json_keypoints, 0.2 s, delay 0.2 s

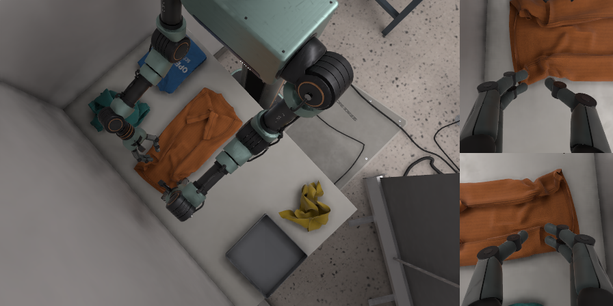R 490 -58 76, 1 55 -84, 100 -2 0, 26, tips 0 -22 146, 12 21 147, -12 21 147. L 525 101 95, -1 -34 -94, -100 2 0, 27, tips 0 22 145, 12 -22 147, -12 -22 147. Base. Camera 383 246 1322, -8 -7 -99, -69 73 0
{"right": {"points": [488.8, -123.2, 176.8, 467.2, -57.1, 76.3, 513.2, -58.1, 76.3], "thumb": [0.0, -22.1, 145.8], "index": [11.5, 20.8, 146.8], "middle": [-11.5, 21.3, 146.5]}, "left": {"points": [525.5, 141.6, 207.7, 501.2, 101.3, 94.9, 548.1, 100.3, 94.9], "thumb": [0.0, 22.4, 145.2], "index": [11.5, -21.7, 147.1], "middle": [-11.5, -21.7, 147.0]}, "base": [0.0, 0.0, 0.000]}

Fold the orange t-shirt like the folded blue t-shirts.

{"right": {"points": [484.2, -128.2, 181.1, 462.3, -62.2, 80.6, 508.9, -63.1, 80.6], "thumb": [0.0, -22.9, 145.9], "index": [11.5, 20.6, 147.0], "middle": [-11.5, 21.6, 146.6]}, "left": {"points": [531.6, 139.8, 199.0, 513.1, 97.9, 86.2, 554.7, 97.9, 87.0], "thumb": [0.0, 19.1, 144.1], "index": [11.5, -17.3, 145.5], "middle": [-11.5, -17.6, 145.4]}}
